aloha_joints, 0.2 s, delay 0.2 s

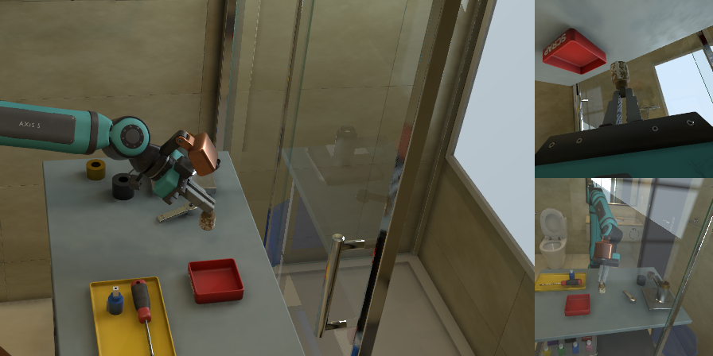R joints -20 -13 118 -37 31 49, 661 139 989, 78 -6 -62, 8 100 1, 9. Base. Camera 644 -1308 2104, 7 81 -58, 99 -2 11
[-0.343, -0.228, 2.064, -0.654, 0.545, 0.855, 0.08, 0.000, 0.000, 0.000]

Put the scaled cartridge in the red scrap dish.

[-0.158, -0.213, 2.114, -0.633, 0.443, 0.792, 0.00, 0.000, 0.000, 0.000]
